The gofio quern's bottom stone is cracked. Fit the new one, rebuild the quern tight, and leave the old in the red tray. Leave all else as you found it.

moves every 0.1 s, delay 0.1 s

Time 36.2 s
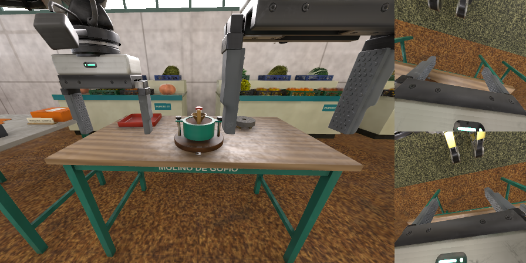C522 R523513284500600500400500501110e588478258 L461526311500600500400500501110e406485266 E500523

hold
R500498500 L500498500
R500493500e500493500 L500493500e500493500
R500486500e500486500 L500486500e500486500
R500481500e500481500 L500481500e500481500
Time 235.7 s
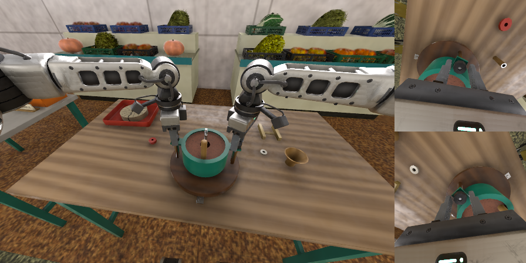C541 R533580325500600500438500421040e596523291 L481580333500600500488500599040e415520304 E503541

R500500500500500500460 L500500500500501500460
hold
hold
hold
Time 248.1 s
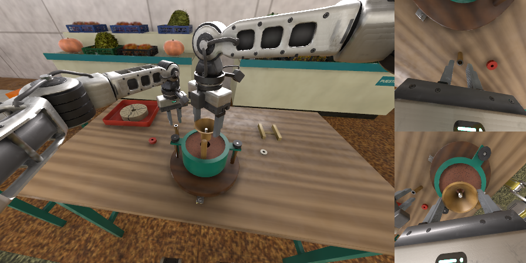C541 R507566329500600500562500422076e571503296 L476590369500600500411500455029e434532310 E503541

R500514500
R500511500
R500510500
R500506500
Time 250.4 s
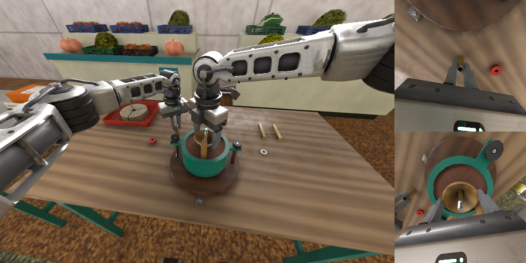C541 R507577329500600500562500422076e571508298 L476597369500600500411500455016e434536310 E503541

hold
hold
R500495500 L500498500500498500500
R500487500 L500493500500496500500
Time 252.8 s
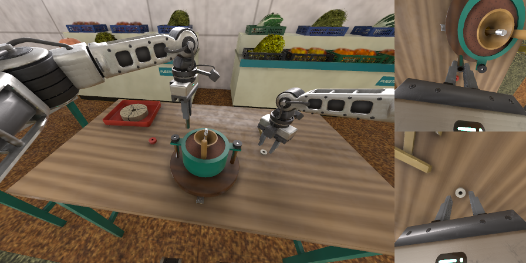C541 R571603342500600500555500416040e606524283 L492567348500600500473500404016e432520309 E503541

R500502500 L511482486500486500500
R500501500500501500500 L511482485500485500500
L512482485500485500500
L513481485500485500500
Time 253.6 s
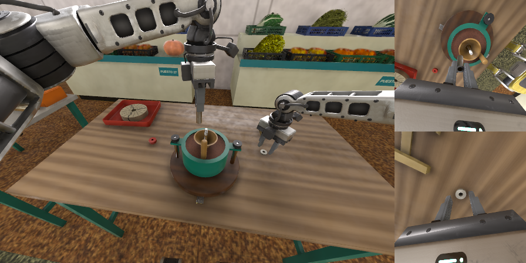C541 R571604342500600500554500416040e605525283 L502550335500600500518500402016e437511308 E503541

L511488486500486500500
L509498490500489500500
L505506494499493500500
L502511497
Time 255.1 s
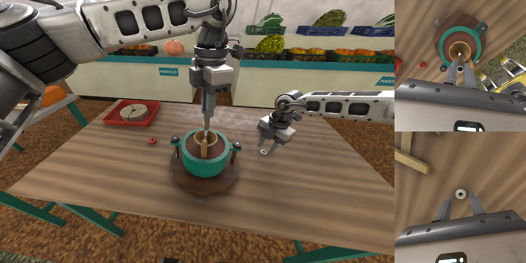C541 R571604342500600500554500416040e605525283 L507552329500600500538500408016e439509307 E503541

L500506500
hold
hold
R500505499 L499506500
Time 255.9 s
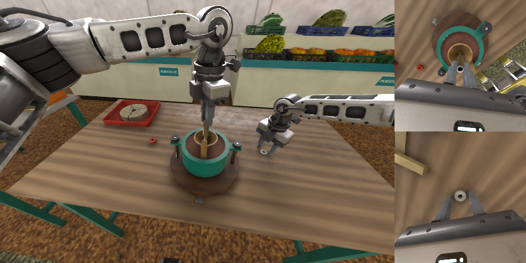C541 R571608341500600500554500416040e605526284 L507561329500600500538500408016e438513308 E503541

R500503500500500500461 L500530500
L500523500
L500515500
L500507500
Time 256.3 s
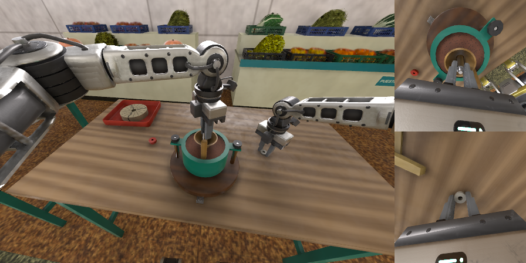C541 R571609341500600500554500416026e605527284 L507573329500600500538500408016e438519310 E503541

hold
L500501500
hold
hold
L500501500500500500514
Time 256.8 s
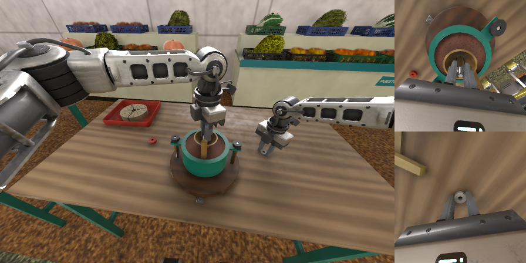C541 R571609341500600500554500416026e605527284 L507575329500600500538500408016e438520310 E503541

hold
hold
hold
R500496500 L500496500500498500500
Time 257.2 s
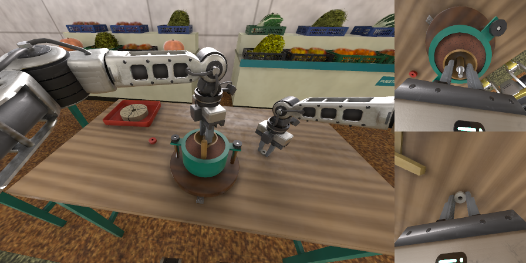C541 R571609341500600500554500416026e605527284 L507575329500600500538500408030e438520310 E503541

R500490500 L500488500500495500500
R497483499500501500500 L500477500500492500500
R492477498500502500500 L500467500500488500500
R484474497500502500500 L498467501500485500500
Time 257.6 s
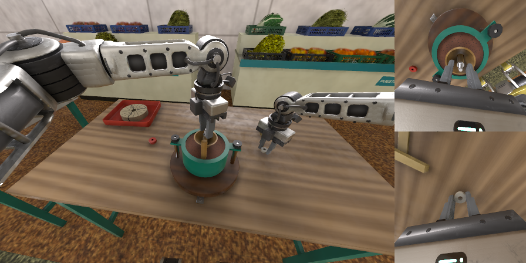C541 R570604341500600500553500415026e605525283 L507568329500600500547500412030e438517309 E503541

R477473495500503500500 L494475503500485500500
R470473494500503500500e490482505 L486489507500485500500
R465472493500503500500 L478505511500485500500
R463473492500503500500 L471516514500484500516
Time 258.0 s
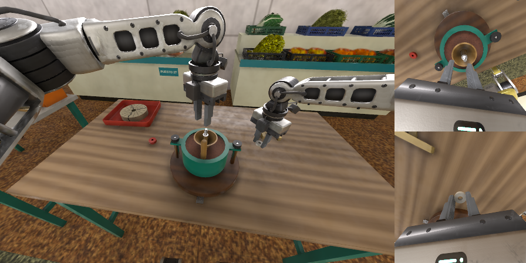C541 R559592339500600501550500413026e603519284 L503560331500600500566500425030e436512308 E503541

R461473492500503500500 L468521516500483500500
R461472492499503500500 L466523517500483500500
R460472492499503500500 L465524517500483500500
R460472492500503500500 L465524517500482500500
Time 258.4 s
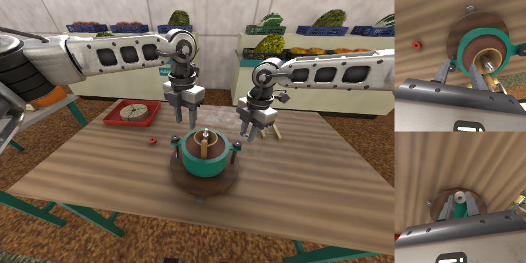C541 R542580336500600500545500411026e596512288 L489569338500600500583500444046e425516307 E503541

R460471492500503500500 L466524517500482500500
R460471492500503501500 L466524517500482500500
R460472492500504500500 L465523518500482500500e483508494
R461472492500503500500 L465523518500483501500
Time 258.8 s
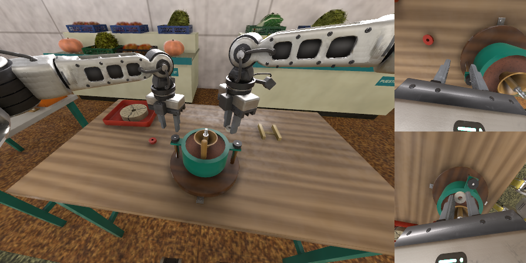C541 R524567332500600500541500409026e585505292 L474580346501600500595499468046e416522305 E503541

R463474492500503500500 L465523517500483501500
R469483494 L466524516500482500500
R478495496500502501500 L466523517501482500500
R487505498 L469523516501484500500
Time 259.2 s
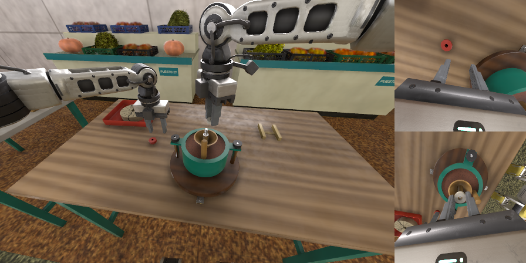C541 R510558329501600500537500407026e573500294 L459590353500600500600500495046e410526302 E503541

R494511499e495501502 L475524513500487500500
R498511499 L483522509500491500500
L492518504
R501502500 L498512501
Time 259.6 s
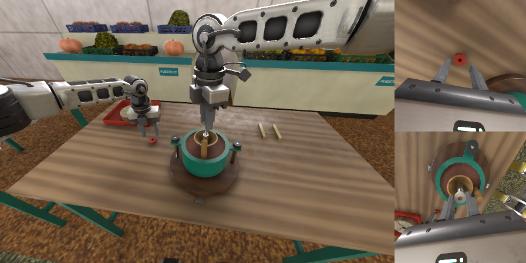C541 R507562329500600500536500407026e571500295 L450599358500600500599500511046e407531301 E503541

L500506500
hold
hold
L501500500
hold
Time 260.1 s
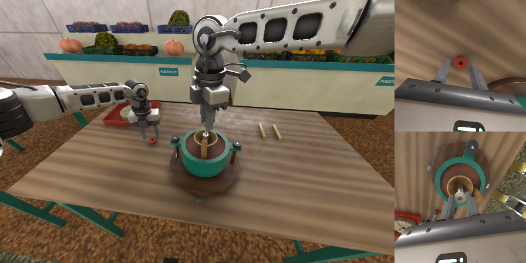C541 R507562329500600500537501407026e571500295 L449602358500600500599500512046e407533301 E503541

hold
hold
R500505500
R500509500
R500511500
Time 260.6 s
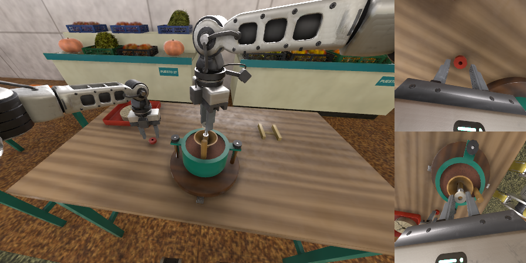C541 R507563329500600500537501407026e571501295 L449602359500600500599500512046e407533301 E503541

R500510500
R500507500
hold
hold
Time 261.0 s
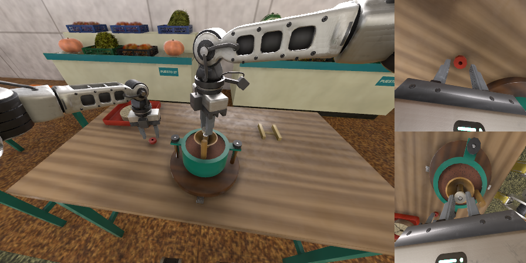C541 R507567329500600500537501407026e571502296 L449602358500600500599500512046e407533301 E503541

hold
R500504500 L500507499
R500508500 L500514498
R500509500 L500516499
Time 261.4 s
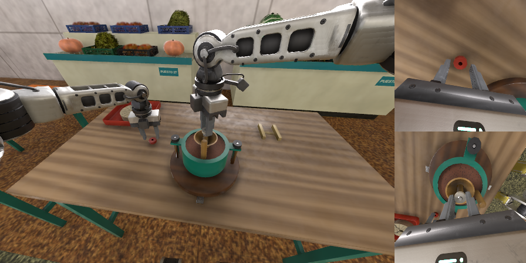C541 R507568329500600500536500407026e571503296 L449604358500600500599500512046e407533301 E503541

R500507500 L500513500
R500505500 L500508500
L500504500
hold
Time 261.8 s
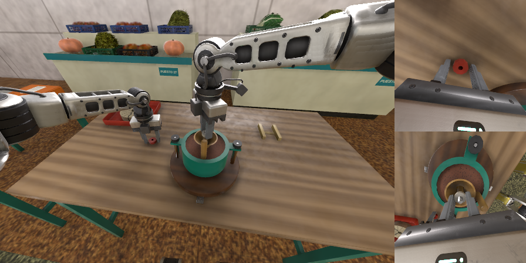C541 R507571329500600501536501407026e571504296 L449609358500600500599500512046e408536302 E503541

hold
L500500500500500500460
L500499500500500500460
L500499500500500500466
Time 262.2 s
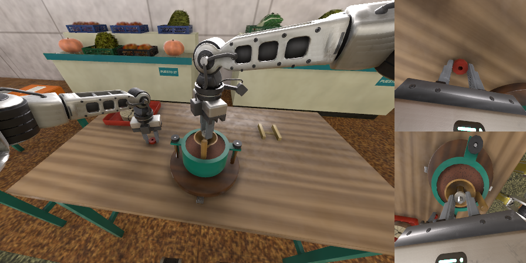C541 R507571329500600500537501407026e571504296 L449609358500600500599500512034e408536302 E503541

hold
hold
hold
R500501500500500500514
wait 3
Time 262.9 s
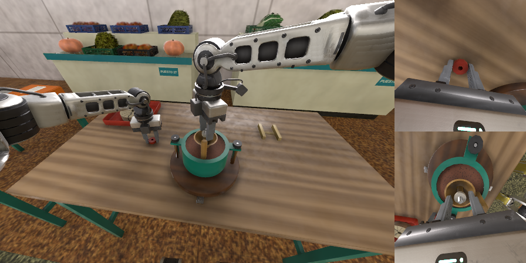C541 R507571329500600500537500407040e571504296 L449609358500600500599500512034e408536301 E503541

R500496500 L500496500500497500500
R500488500 L500488500500494500500
R503482500 L504479498500490500500
R508481499 L510472496500485500500
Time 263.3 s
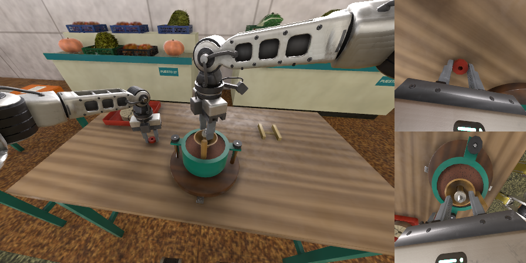C541 R507569329500600500537500407040e571503296 L449607358500600500599500516034e407535301 E503541

R518486497 L517471492500482500500
R531494495 L524474488499482500500
R541499495500500500540 L528476486499482500500
R548500494500500500540 L530477485500481501500e511484505
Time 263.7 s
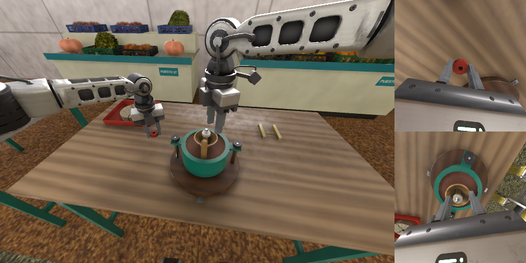C541 R515563328500600501536501407040e578501293 L456595355500600500592500540034e408529302 E503541

R551500493500500499540 L530477485500481500500
R552501493499500499535 L530477485499481500500
R552501493 L530477486500481500500
R552501493500500500500 L530477486500481500500
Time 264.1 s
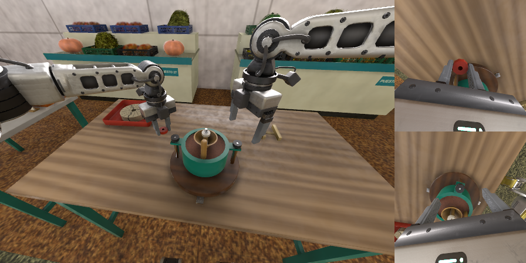C541 R537563325500600500536500407110e596502284 L469585348500600500577500564034e413523304 E503541

R549500493e532506472 L529477485500481500500
R545500494 L529477485500482500500
R536500496 L529477486500482500500
R525501497 L530477486499481499500
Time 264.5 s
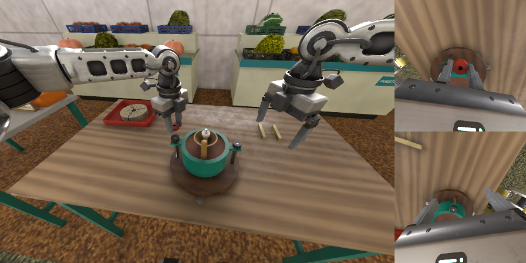C541 R558563322500600501537501407110e610506272 L482575342499600501556500583034e419517305 E503541

R514500498 L530477486499481499500
R506500499 L529477486500481500500
L529477485500481500500
L529477485500482500500
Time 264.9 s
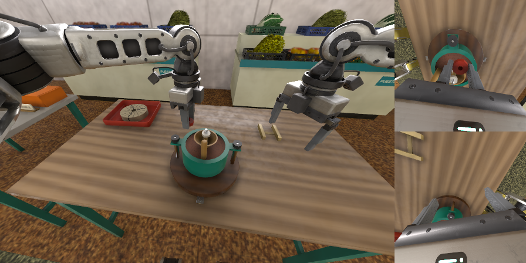C541 R565564321500600500537500407110e614508267 L495565335500600500531500595034e429511306 E503541

L526484488500484500500
L520495490500487500500
L513505494500492500500
L506511497500496500500
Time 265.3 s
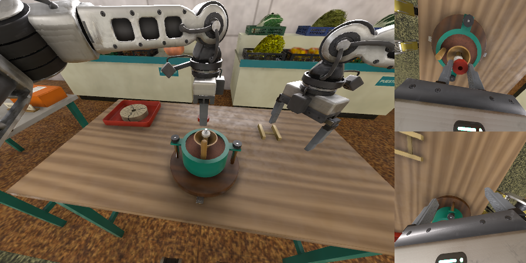C541 R565564321500600500537500407110e614508267 L506558330500600500507500600034e437506306 E503541

L501511499
L500507500
hold
hold
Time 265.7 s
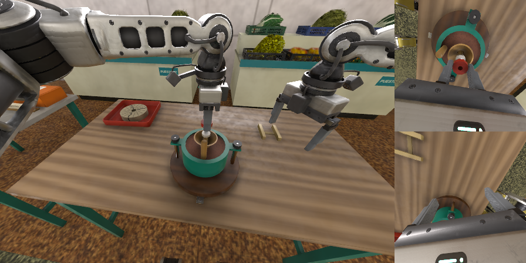C541 R565564321500600500536500407110e614508267 L507562329500600500503500600034e439508307 E503541

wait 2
L499503500
L499507500
L499510500
L500510500
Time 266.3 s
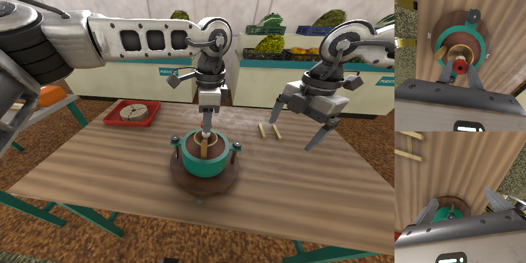C541 R565564321500600500536500407110e614508267 L507564329500600500504500600034e438509307 E503541

L500509500
L500508500
hold
L499502500
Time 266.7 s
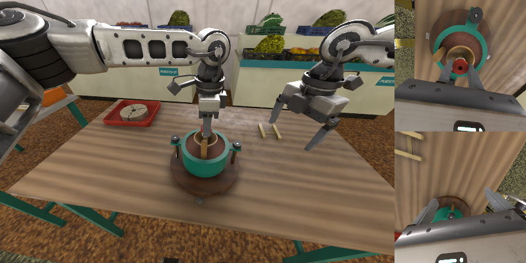C541 R565564321500600500536500407110e614508267 L507567329500600500504500600034e438510308 E503541

hold
hold
L499502500500523500500
L499502500500545500500
L499502500500554500500
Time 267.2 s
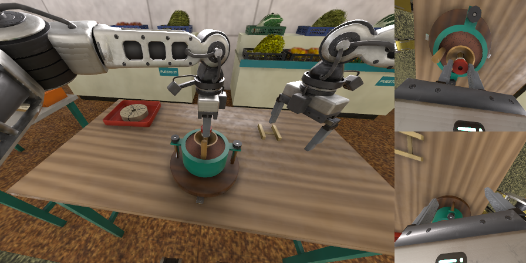C541 R565564321500600500536500407110e614508268 L507567329500600500516500599034e438511308 E503541

L499502500500555500500
L499502501500556500500
L499502501500556500500
L499501501500555500500
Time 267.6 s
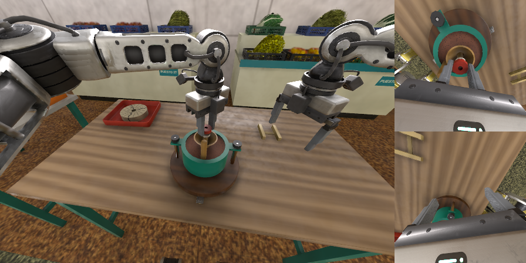C541 R565564321500600500536500407110e614508268 L507567329500600500583500556034e438514309 E503541

L500501501500555500500
L500501501500555500500
L500501501500556500500
L500501501500556500500
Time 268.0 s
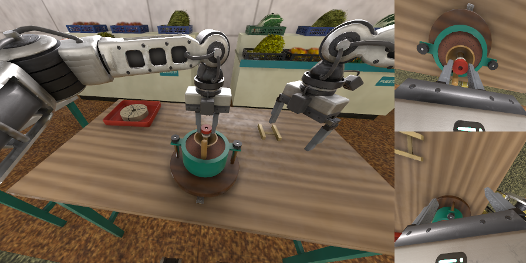C541 R565564321500600500536500407110e614508268 L507567329500600500598500478034e438517309 E503541

L500501501500555500500
L500501501500555500500
L500501501500555500500
L500501501500555500500
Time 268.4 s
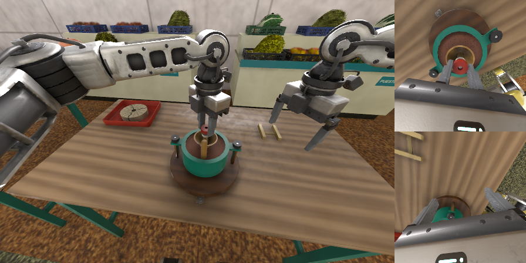C541 R565564321500600500536500407110e614508268 L507568329500600500550500413034e438519310 E503541

L500501501500555500500e500501500
L500501500500555500500
L500501500500555500500
L500501500500555500500
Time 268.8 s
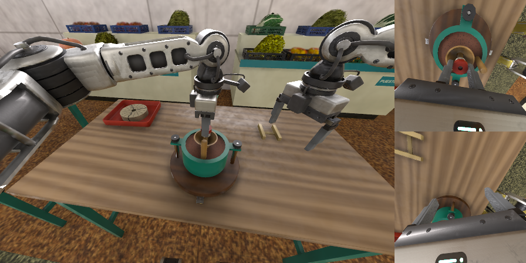C541 R565564321500600500536500407110e614508268 L507567329500600500471500404034e438520310 E503541

L500501500500555500500
L500501500500555500500
L500501500500555500500
L500501500500555500500
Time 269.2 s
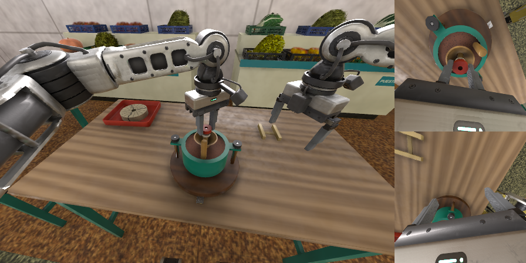C541 R565563321500600500536500407110e614508267 L507567329500600500410500456034e438522310 E503541

L500501500500555500500
L500500500500555500500
L500500500500555500500
L500500500500555500500
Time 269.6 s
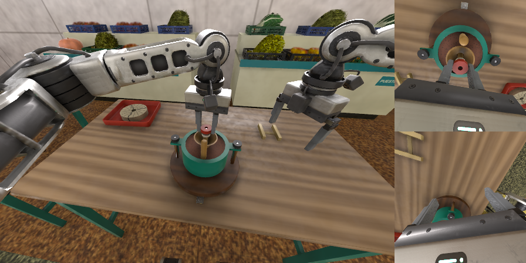C541 R565564321500600500536500407110e614508267 L507568329500600500404500527034e438524310 E503541

L499500500500552500500
L499500500500536500500
L499500500500519500512
L499500500500508500500
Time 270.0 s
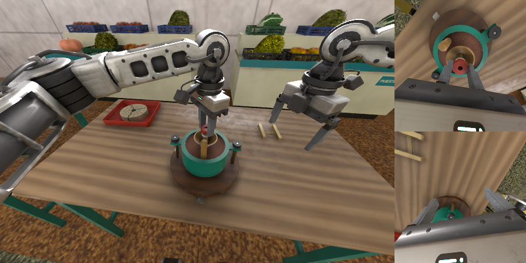C541 R565564321500600500536500407110e614508267 L507568329500600500453500588034e438525310 E503541

hold
hold
L501500500500496500500
L501500500500477500500
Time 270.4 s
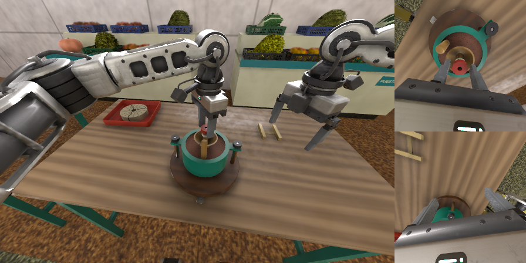C541 R565563321500600500536500407110e614508267 L507568329500600500459500591046e438525311 E503541

L500500500500456500500
L500500500500447500500
L500500500500445500500
L500500500500445500500
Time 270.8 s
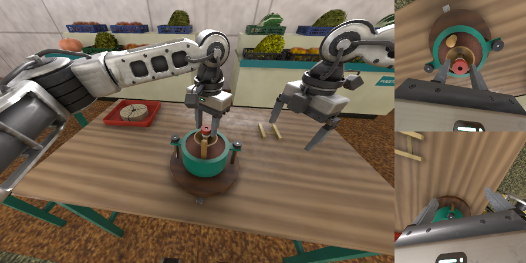C541 R565564321500600500536500407110e614508267 L507568329500600500424500565046e438524310 E503541

L500500500500445500500e499494499
L500500500500445500500
L500500500500445500500
L500500500500445500500
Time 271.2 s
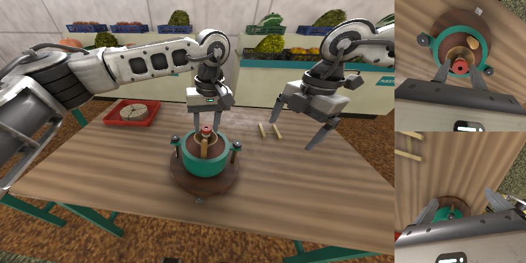C541 R565563321500600500536500407110e614508267 L507567329500600500402500479046e438522310 E503541

L500500500500445500500
L500500500500445500500
L500500500500445500500
L500500500500445500500
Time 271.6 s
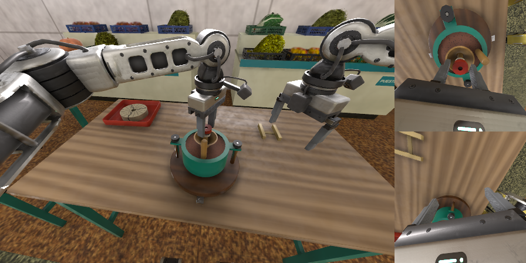C541 R565563321500600500536500407110e614508267 L507567329499600500449500414046e438521310 E503541

L500500500500444500500
L500500500500444500500
L500500500500445500500
L500500500500445500500
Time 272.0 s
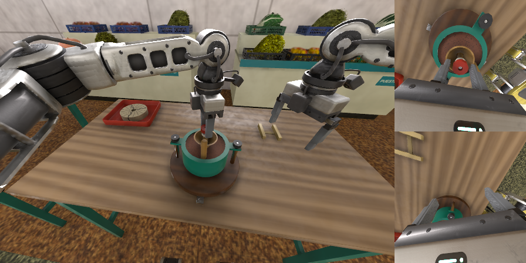C541 R565563321500600500536500407110e614508267 L507567329500600500520500402046e438519310 E503541

L500500500500445500500
L500500500500445500500e498491498
L500500500500445500500
L500500500500445501500
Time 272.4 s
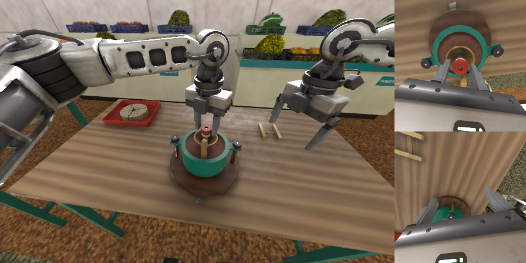C541 R565563321500600500536500407110e614508267 L507567329500600500590500457046e438517309 E503541

L500500500500445501500
L500500500500445500500
L500500500500445500500
L500500500500445500500
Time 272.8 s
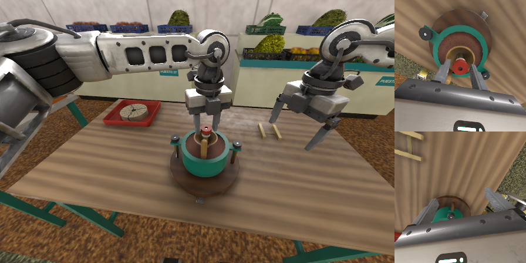C541 R565563321500600500536500407110e614508267 L507568329500600500593500537046e438514309 E503541

L500500500500445500500
L500500500500445500500
L500500500500448500500
L500500499500464500500
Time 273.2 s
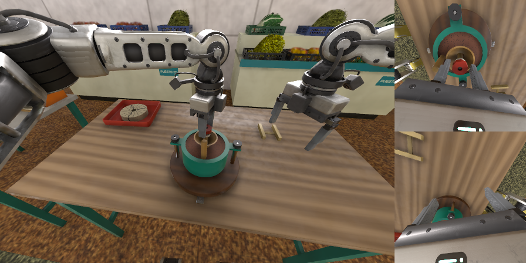C541 R565563321500600500536500407110e614508267 L507568329500600500536500593046e438512308 E503541

L500500500500481500500
L500500500500492500500
hold
hold
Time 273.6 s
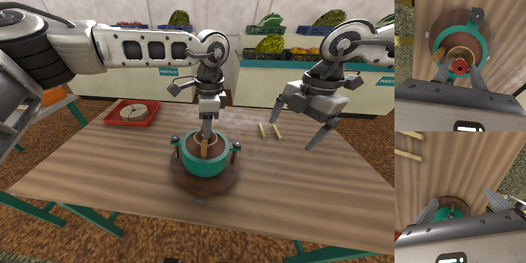C541 R565563321500600500536500407110e614508267 L507568329500600500500500600046e438510308 E503541

L500499500500500500460
L500499500500500500460
L500500500500500500468
hold
